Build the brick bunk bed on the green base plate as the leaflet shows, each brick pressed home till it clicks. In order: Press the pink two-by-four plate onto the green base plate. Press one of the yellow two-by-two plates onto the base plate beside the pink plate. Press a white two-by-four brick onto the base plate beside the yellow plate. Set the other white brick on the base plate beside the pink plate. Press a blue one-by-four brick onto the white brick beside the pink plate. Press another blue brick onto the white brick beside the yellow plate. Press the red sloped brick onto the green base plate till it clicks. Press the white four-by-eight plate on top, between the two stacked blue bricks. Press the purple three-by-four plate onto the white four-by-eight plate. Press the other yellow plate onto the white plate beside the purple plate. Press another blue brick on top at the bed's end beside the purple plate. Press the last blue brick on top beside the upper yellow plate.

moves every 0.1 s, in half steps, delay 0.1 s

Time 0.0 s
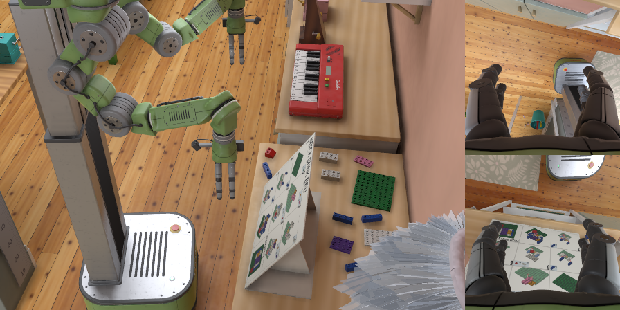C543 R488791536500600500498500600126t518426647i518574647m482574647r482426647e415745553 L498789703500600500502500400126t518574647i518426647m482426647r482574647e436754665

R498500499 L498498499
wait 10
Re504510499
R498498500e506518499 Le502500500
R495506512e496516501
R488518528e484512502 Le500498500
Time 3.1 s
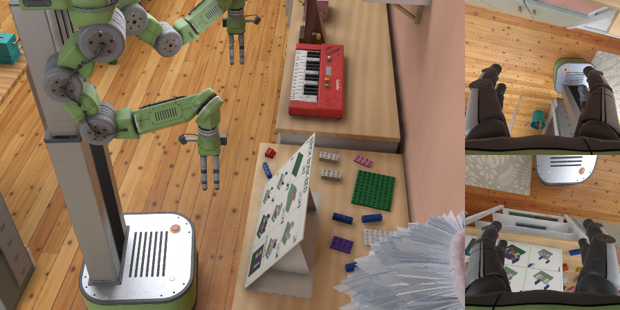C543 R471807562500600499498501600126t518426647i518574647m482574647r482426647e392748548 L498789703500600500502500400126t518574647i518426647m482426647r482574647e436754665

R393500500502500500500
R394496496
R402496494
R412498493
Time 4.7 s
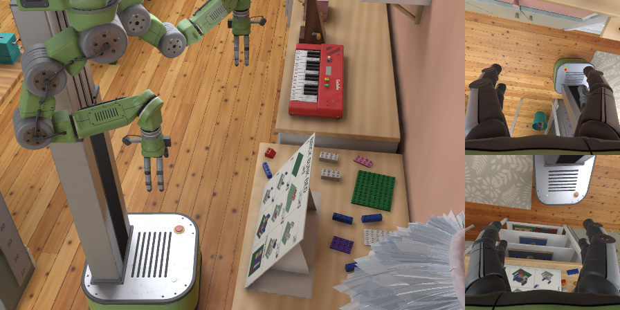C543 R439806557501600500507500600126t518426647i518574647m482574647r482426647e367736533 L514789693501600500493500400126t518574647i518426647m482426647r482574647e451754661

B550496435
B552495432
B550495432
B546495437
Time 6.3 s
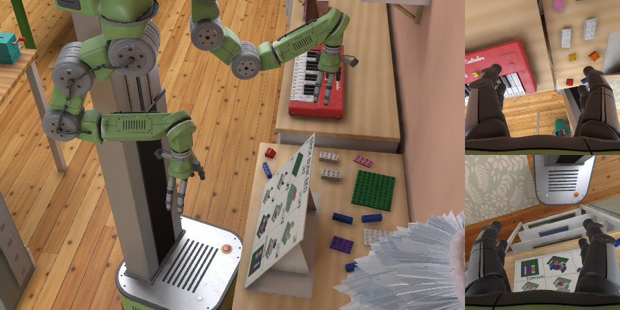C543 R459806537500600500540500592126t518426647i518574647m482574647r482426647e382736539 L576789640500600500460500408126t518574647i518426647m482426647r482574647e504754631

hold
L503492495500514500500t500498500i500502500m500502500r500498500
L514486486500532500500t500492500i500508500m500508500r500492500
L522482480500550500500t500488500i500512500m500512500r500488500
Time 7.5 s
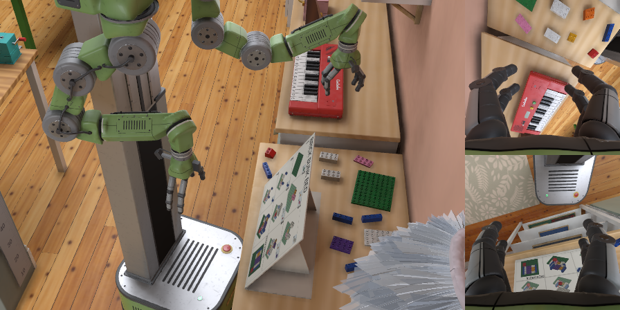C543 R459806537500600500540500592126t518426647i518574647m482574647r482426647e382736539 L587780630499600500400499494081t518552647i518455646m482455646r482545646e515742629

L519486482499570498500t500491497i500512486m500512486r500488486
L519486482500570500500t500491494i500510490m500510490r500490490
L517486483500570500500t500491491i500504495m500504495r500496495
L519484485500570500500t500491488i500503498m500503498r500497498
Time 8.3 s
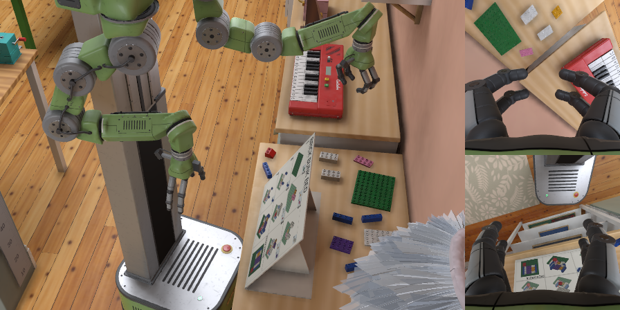C543 R459806537500600500540500592126t518426647i518574647m482574647r482426647e382736539 L597775622500600500453500588038t518529635i518475629m482475629r482525629e523732626

L521486481500570500500t500501495
L522486480500570500500t500496494
L522486480500570500500t500495497i500508497m500508497r500492497
L522486477499570498500t500489497i500518492m500518492r500482492
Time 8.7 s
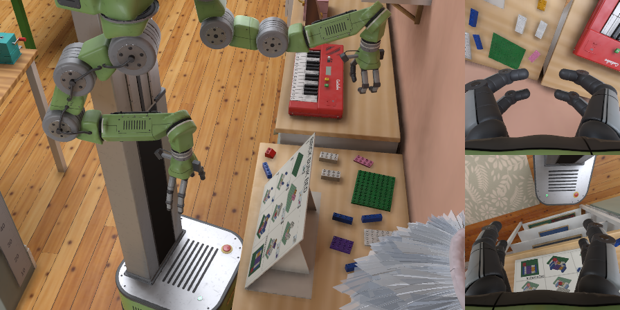C543 R459806537500600500540500592126t518426647i518574647m482574647r482426647e382736539 L602772617499600500505500600040t518529631i518473630m482473630r482527630e528727624

L524486476499570498500t500499500i500498501m500498501r500502501
L525486477500564500500
L524486478500554500500
L521488481499538498500
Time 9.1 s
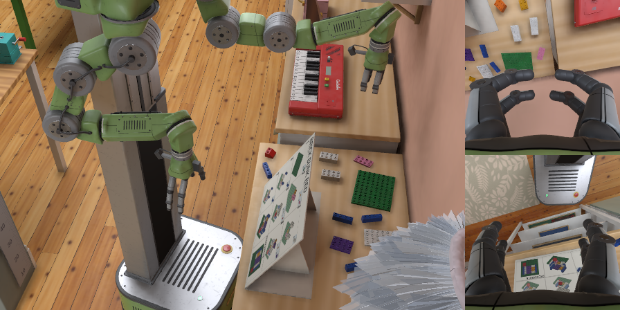C543 R459806537500600500540500592126t518426647i518574647m482574647r482426647e382736539 L608769612499600500551500586039t518528631i518473630m482473630r482527630e533721621

L514490486499520498500
L507492492500508497500
hold
hold
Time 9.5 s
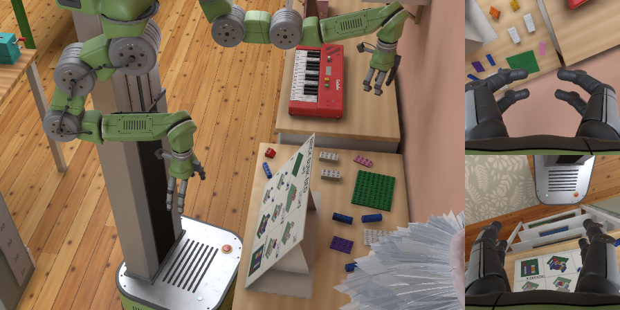C543 R459806537500600500540500592126t518426647i518574647m482574647r482426647e382736539 L610768610500600500559500581041t518528631i518471631m482471631r482529631e535719620

hold
Le498466501
hold
R500502500 L498502501
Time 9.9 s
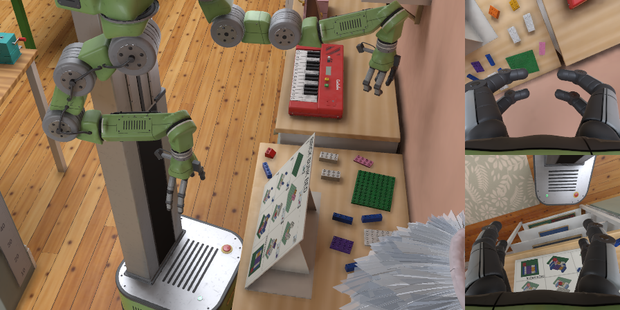C543 R459806537500600500540500592126t518426647i518574647m482574647r482426647e382736539 L610768610500600500559500581041t518528631i518471631m482471631r482529631e535719620

R498508501e500510500 L497508500e503508500
R497518500e500518500 L497516500e503518500
R497526500e500528500 L497526500e503528500
R497536500e500536500 L498534501e503534500
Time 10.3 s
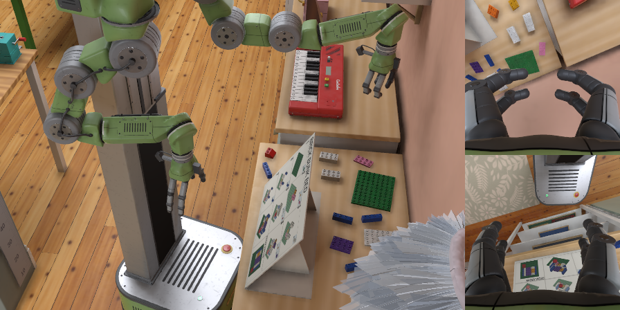C543 R459810537500600500540500592126t518426647i518574647m482574647r482426647e382740539 L610772610500600500559500581041t518528631i518471631m482471631r482529631e535723620

R498544501e500542500 L498542501e501540502
R498550501e500544500 L498550501e500546500
R497548500e500544500 L497548500e500548500
R497544500e500544500 L497542500e500546500
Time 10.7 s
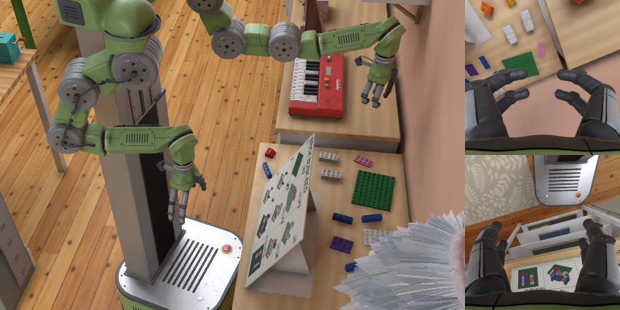C543 R459822537500600500540500592126t518426647i518574647m482574647r482426647e382750539 L610784610500600500559500581041t518528631i518471631m482471631r482529631e535733620

R497544500e500544500 L498542501e501544502
R498544501e500544500 L498542501e503544500
R498542501e500544500 L497542500e503542500
R498542501e500544500 L497542500e500542500
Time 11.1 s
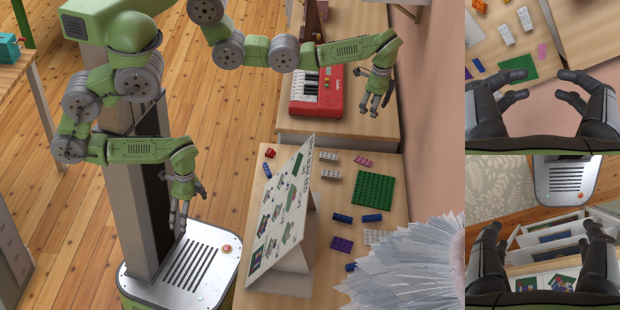C543 R459831537500600500540500592126t518426647i518574647m482574647r482426647e382759539 L610792610500600500559500581041t518528631i518471631m482471631r482529631e535743620

R500544500e501544502 L498542501e503544500
R497544500e501544502 L498540501e503544500
R497542500e498544501 L497542500e503544500
R498542501e500544500 L497542500e502544499
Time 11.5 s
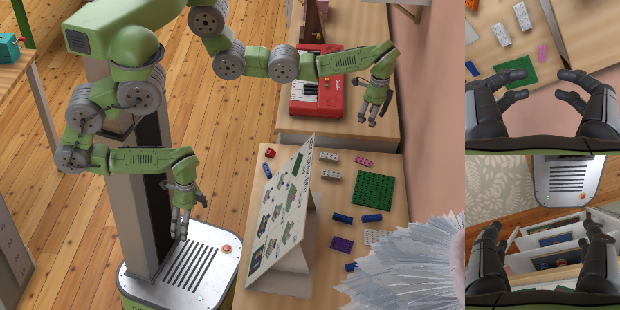C543 R459840537500600500540500592126t518426647i518574647m482574647r482426647e382769539 L610802610500600500559500581041t518528631i518471631m482471631r482529631e535753620

R498542501e500544500 L498542501e503542500
R497542500e501542502 L498540501e503542500
R499540498e501542502 L497538500e503540500
R500540500e500542500 L497538500e503540500
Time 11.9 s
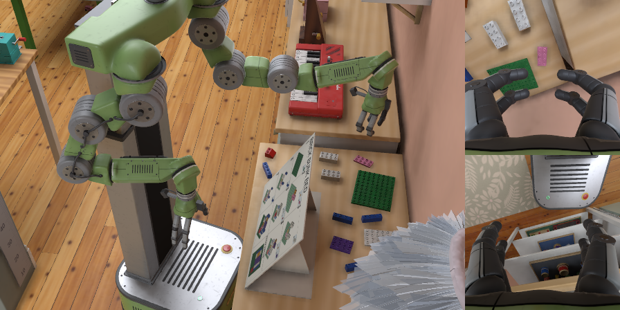C543 R459850537500600500540500592126t518426647i518574647m482574647r482426647e382779539 L610812610500600500559500581041t518528631i518471631m482471631r482529631e535762620

R498540501e500542500 L498540501e503540500
R498540501e500540500 L498540501e503540500
R498538501e500540500 L500536500e503538500
R497540500e500540500 L497538500e503540500
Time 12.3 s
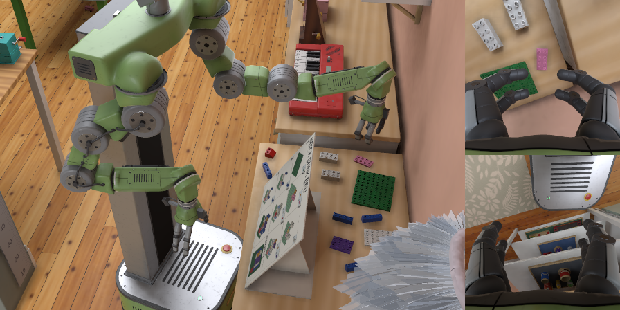C543 R459860537500600500540500592126t518426647i518574647m482574647r482426647e382788539 L610822610500600500559500581041t518528631i518471631m482471631r482529631e535771620

R499540498e501540502 L497538500e500540500
R498534501e501538502 L497534500e503536500
R498526501e500536500 L498524501e503530500
R498518501e500526500 L498516501e503522500
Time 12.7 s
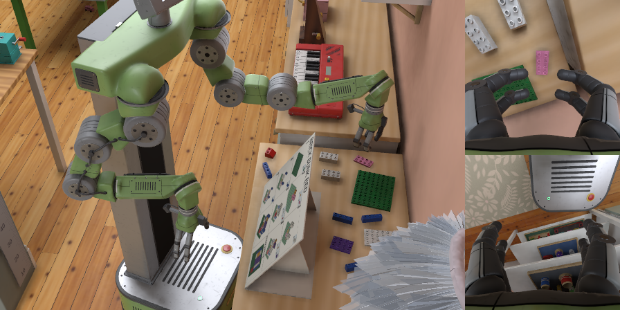C543 R459866537500600500540500592126t518426647i518574647m482574647r482426647e382796539 L610828610500600500559500581041t518528631i518471631m482471631r482529631e535779620

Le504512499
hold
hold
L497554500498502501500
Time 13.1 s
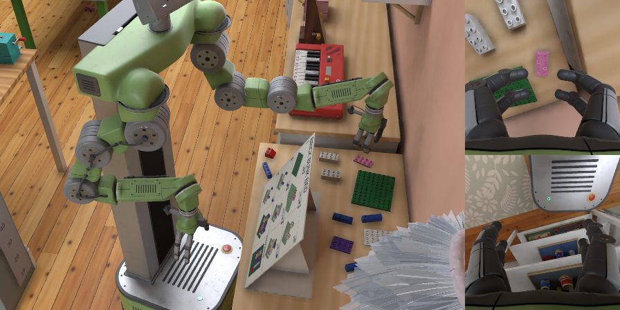C543 R459867537500600500540500592126t518426647i518574647m482574647r482426647e382798539 L610830610500600500559500581041t518528631i518471631m482471631r482529631e535780620

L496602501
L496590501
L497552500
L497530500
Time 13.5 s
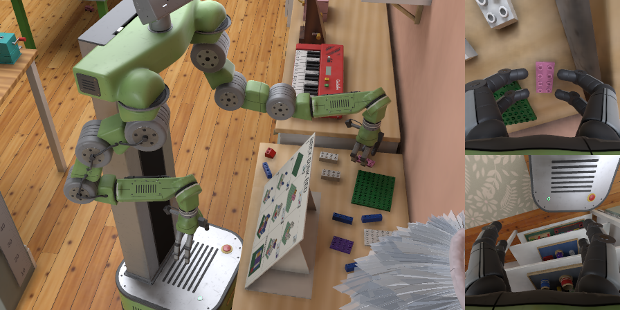C543 R459867537500600500540500592126t518426647i518574647m482574647r482426647e382798539 L610847610499600500559501580041t518528631i518471631m482471631r482529631e534789620

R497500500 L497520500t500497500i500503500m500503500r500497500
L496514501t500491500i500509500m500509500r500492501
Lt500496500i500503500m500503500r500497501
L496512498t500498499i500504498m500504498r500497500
